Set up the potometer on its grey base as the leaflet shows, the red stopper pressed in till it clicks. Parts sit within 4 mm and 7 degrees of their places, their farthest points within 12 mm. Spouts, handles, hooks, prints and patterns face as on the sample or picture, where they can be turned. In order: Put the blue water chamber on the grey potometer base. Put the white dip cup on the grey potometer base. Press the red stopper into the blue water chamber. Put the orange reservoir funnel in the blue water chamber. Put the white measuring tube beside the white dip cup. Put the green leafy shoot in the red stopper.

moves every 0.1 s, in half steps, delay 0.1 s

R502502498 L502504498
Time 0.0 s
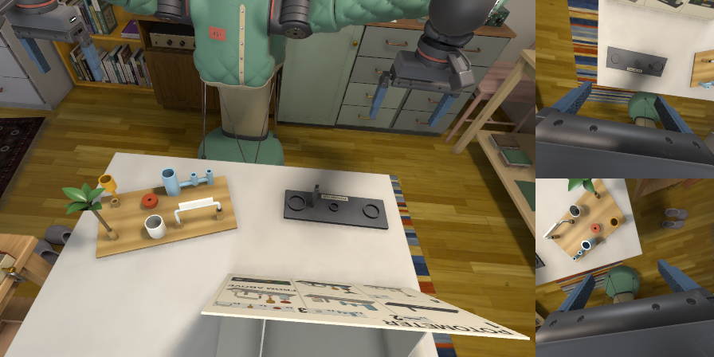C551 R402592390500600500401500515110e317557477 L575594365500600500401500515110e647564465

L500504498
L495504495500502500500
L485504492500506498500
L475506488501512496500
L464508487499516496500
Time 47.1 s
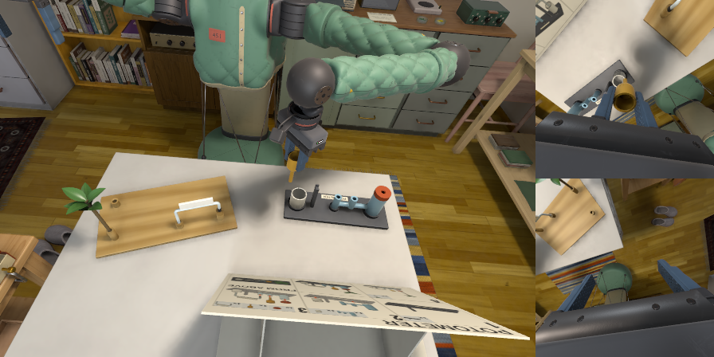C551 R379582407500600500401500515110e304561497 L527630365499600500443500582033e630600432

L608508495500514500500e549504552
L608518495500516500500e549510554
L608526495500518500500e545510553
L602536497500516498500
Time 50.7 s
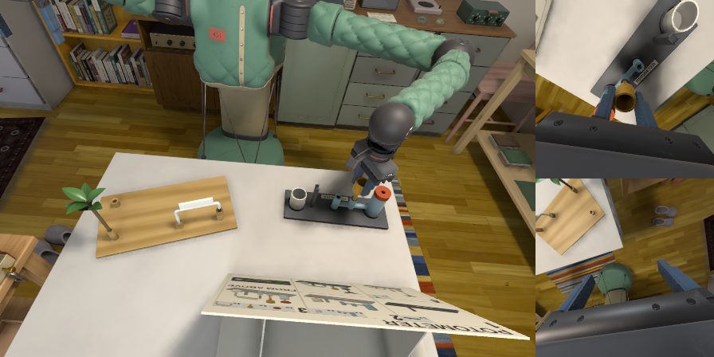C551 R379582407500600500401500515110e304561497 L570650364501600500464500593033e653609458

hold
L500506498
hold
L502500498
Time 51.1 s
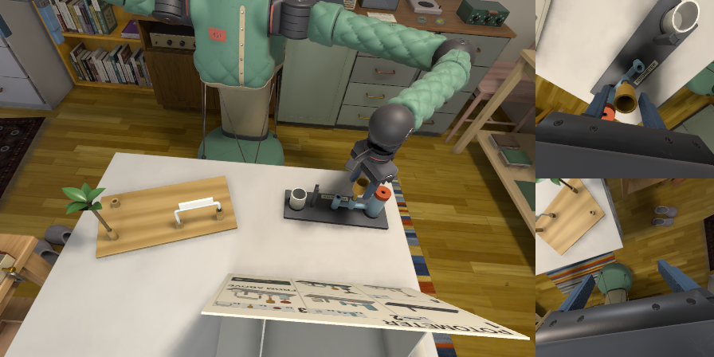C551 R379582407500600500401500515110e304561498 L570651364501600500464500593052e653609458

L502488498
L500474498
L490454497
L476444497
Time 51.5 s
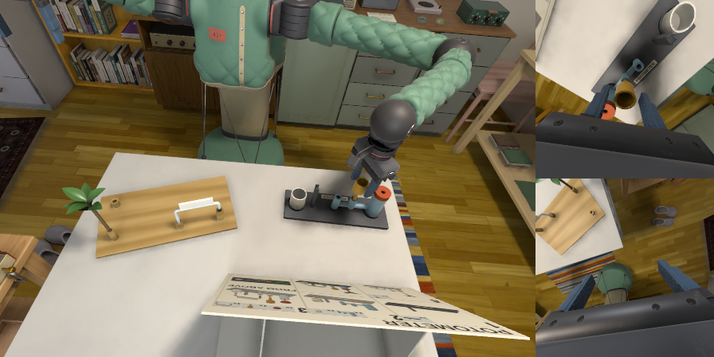C551 R379582407500600500401500515110e304561498 L570647364501600500464501593052e653608458

L445458492500502500500
L413482487500504500488e453478437
L397498487
L393498486500504500500
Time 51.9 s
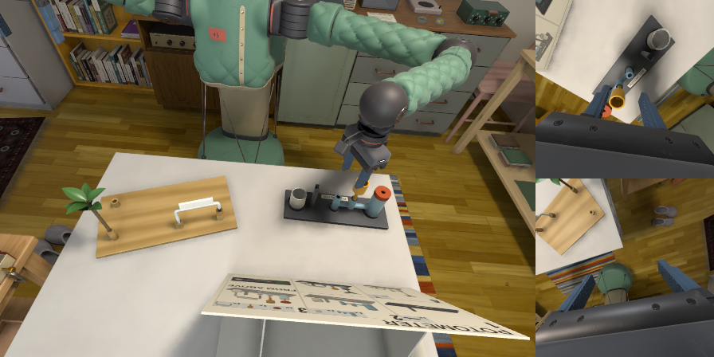C551 R379582407500600500401500515110e304561498 L559638362501600499465501594052e647605450

L397500487
L395504487500504502500
L397504489e429486431
L398504489500504502500e425484432
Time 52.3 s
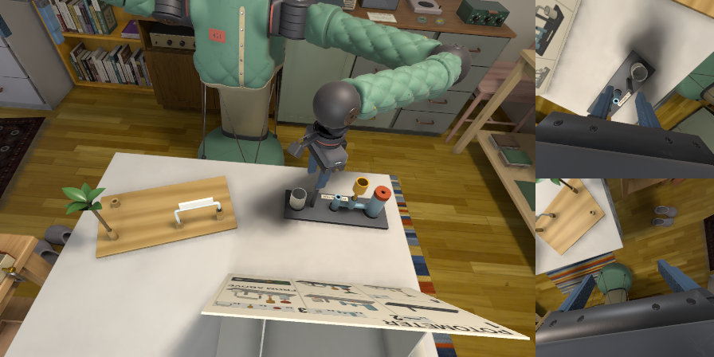C551 R379582407500600500401500515110e304561497 L535638360501600499468501595040e634604435

L395502489e419486432
L395506487500504500500e415490433
L395510487e414494437
L398514489500504502500e412496441
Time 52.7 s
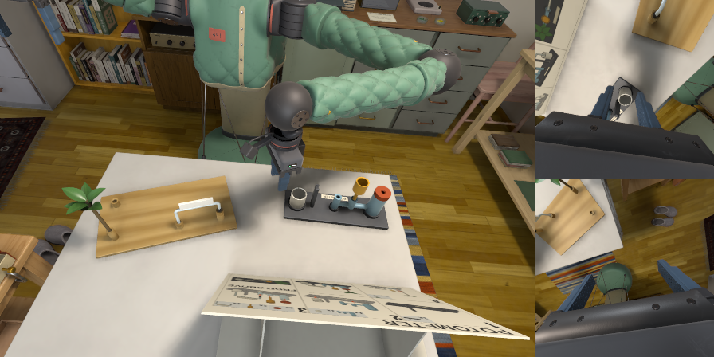C551 R379582407500600500401500515110e304561498 L512638357501600499470501596040e619601422

L400518490e411498445
L400522490500504502500e405500446
L400528490e404502450
L408528491500502500500
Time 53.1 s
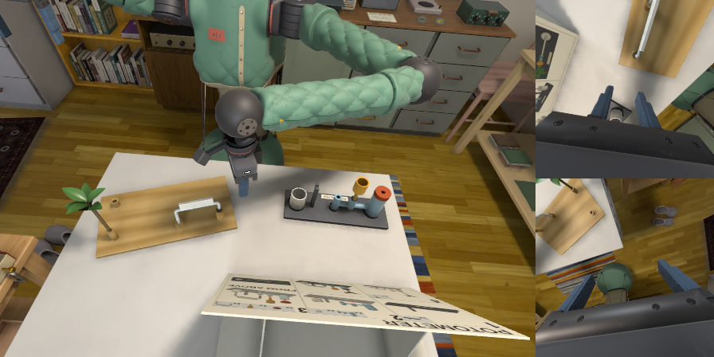C551 R379582407500600500401500515110e304561497 L489641355500600500473500596040e602602412

L428522494500502500500
L448516494500502502500
L476508499
L492504501
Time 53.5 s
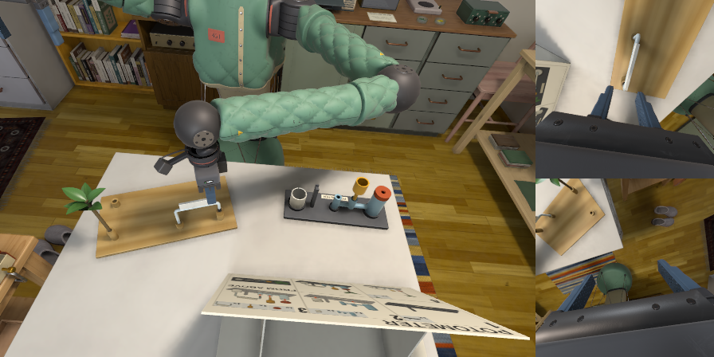C551 R379582406500600500401500515110e304561497 L473647353500600500474500597040e589603405

L500500502
hold
hold
L500502500
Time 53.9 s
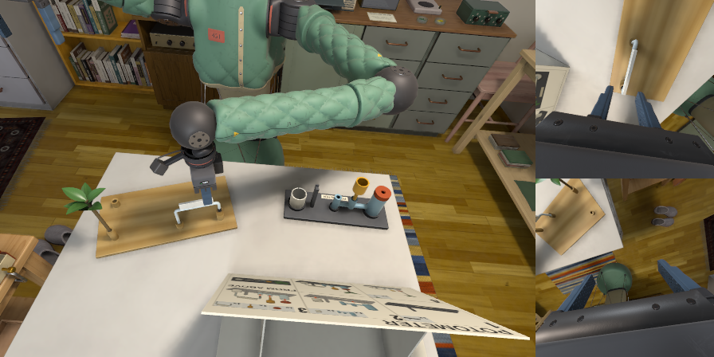C551 R379582407500600500401500515110e304561497 L471647353500600500474500597040e588604405

hold
hold
L502500502
L503498505
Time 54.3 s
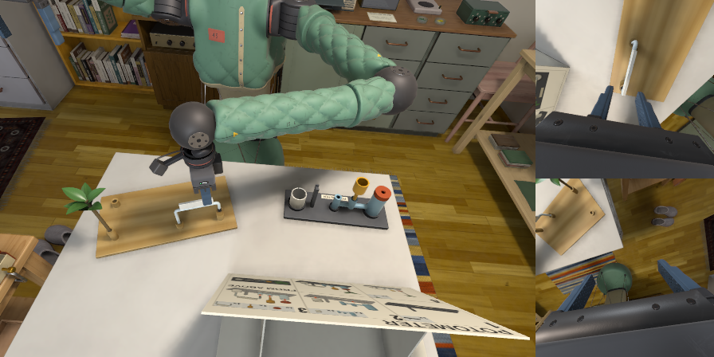C551 R379582406500600500401500515110e304561497 L471647353500600500474500597040e587604404

hold
hold
hold
hold
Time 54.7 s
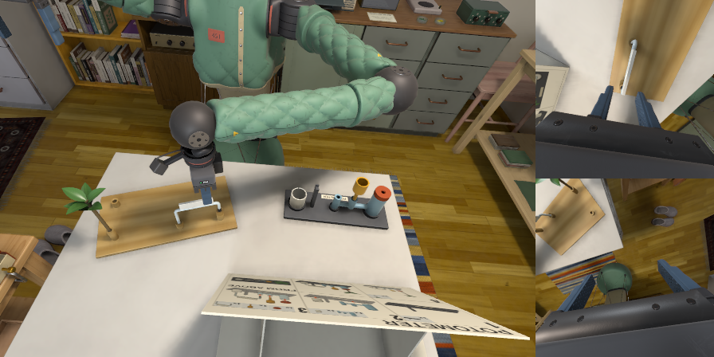C551 R379582406500600500401500515110e304561497 L471647353500600500474500597040e588604405

L500510502
L500520502
L500534500
L502542500e487512494
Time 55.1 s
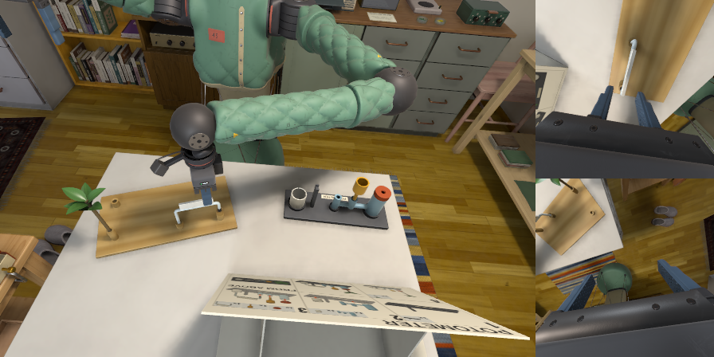C551 R379582406500600500401500515110e304561497 L471649353500600500474500597040e587605404

L502536502e485506494
L504524503
L504512503
hold
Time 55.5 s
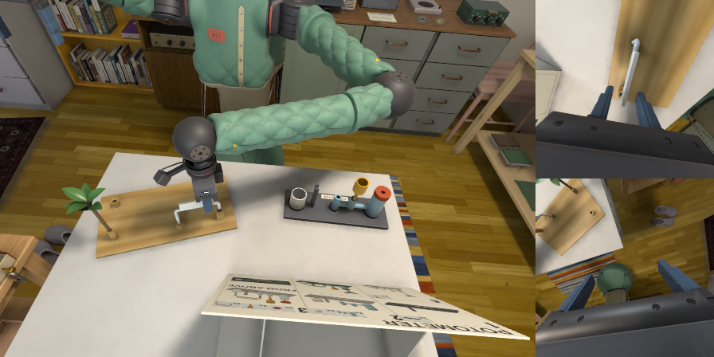C551 R379582406500600500401500515110e304561497 L471656353500600500474500597040e588608404

L502500502500500500460
hold
hold
hold
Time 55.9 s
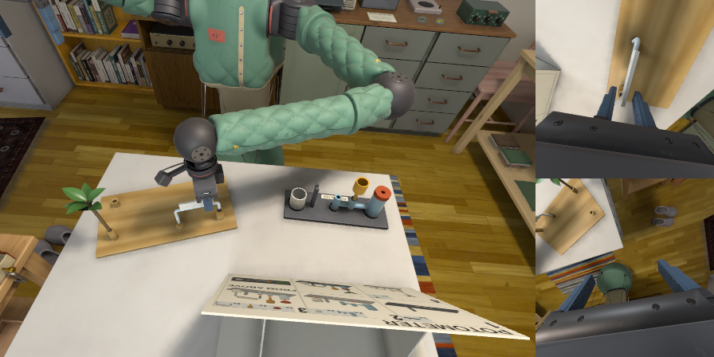C551 R379582406500600500401500515110e304561497 L471656353500600500474500597018e588608404

hold
hold
L502498500
L502488500
L502474500
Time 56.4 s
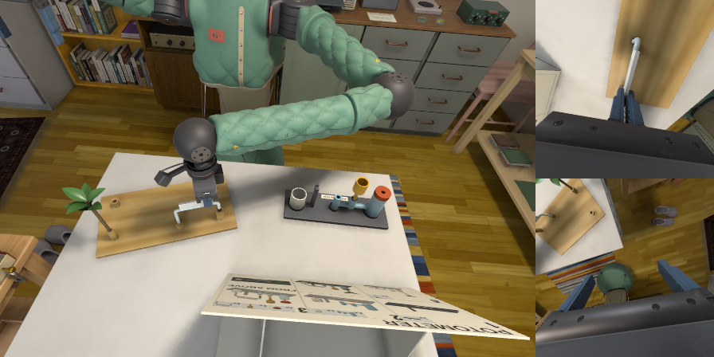C551 R379582406500600500401500515110e304561497 L471656353500600500474500597005e588608404

L506456503
L518444505500502500500
L547442509500506500500
L577446513500510500500e547468523
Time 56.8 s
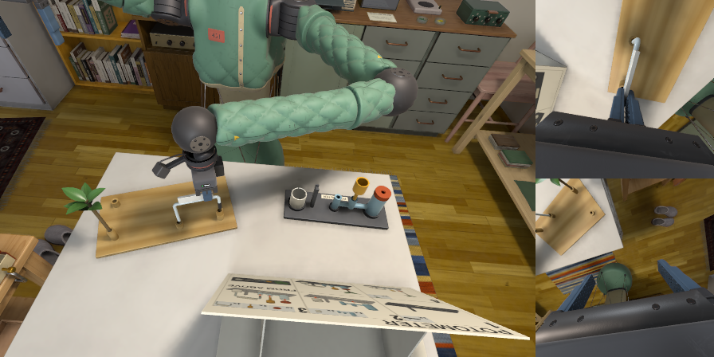C551 R379582406500600500401500515110e304561497 L472648353500600500475500597005e589604405

L597454516500512500500
L601456517500512500500
L603468517500514500500
L603476517500514500500
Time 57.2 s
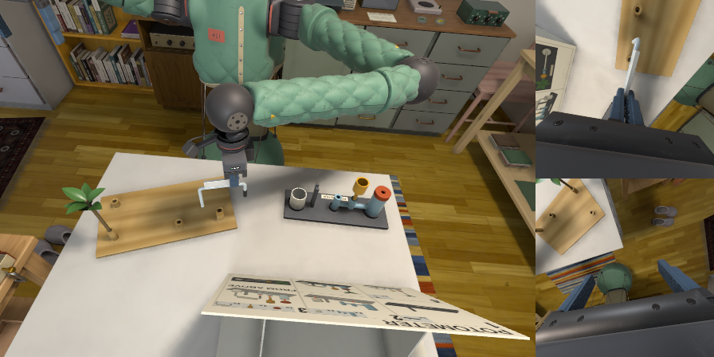C551 R379582407500600500401500515110e304561497 L491637356500600500483500599005e604600413

L605486515500512500500e564492544
L605494515500512500500e566494548
L607498516502512500500e564500550
L609502518502512498500e561502551
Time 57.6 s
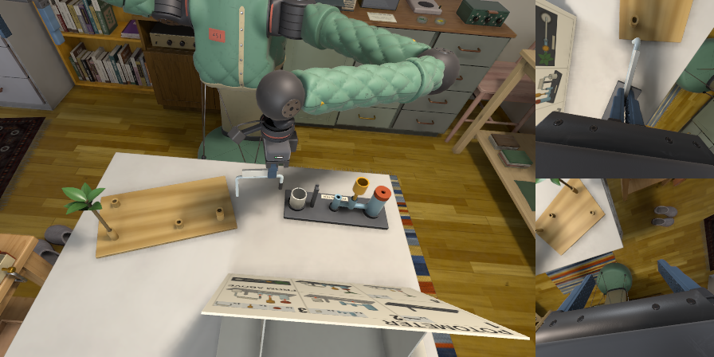C551 R379582407500600500401500515110e304561497 L513633360500600499493501600005e621600424

L607510518500514498500
L605518515500514500500
L599532514500512500500
L589540513500512500500
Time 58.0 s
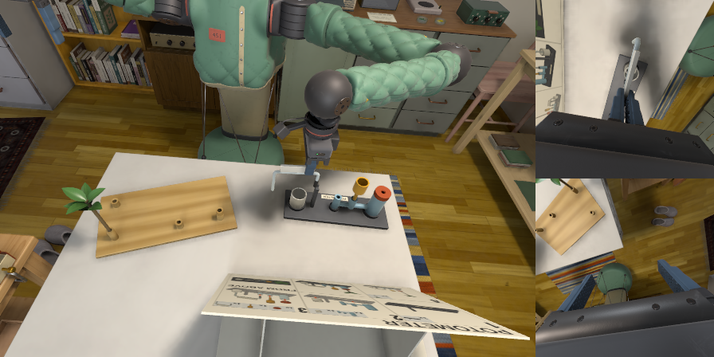C551 R379582407500600500401500515110e304561498 L536635364500600500503500600005e637603438

L566542508500510500500
L546536505500508500500
L524524501e507498509
L510514499
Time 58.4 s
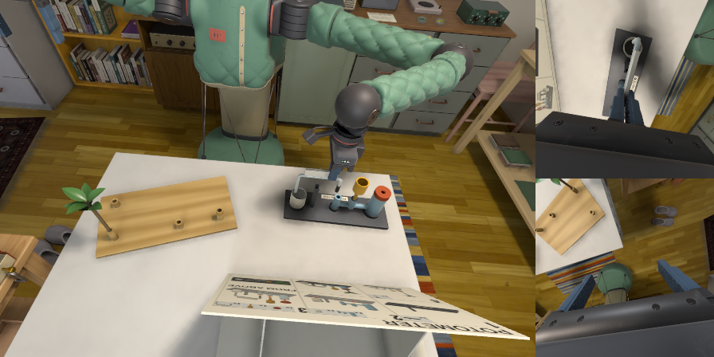C551 R379582407500600500401500515110e304561498 L551643366500600500510501599005e646608448

L504508499
hold
hold
hold
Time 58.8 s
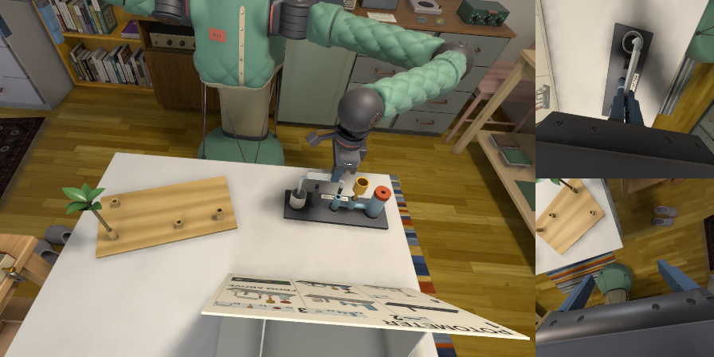C551 R379582407500600500401500515110e304561498 L552644366500600499511501599005e647607449

hold
hold
hold
L501504496
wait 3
L503512496
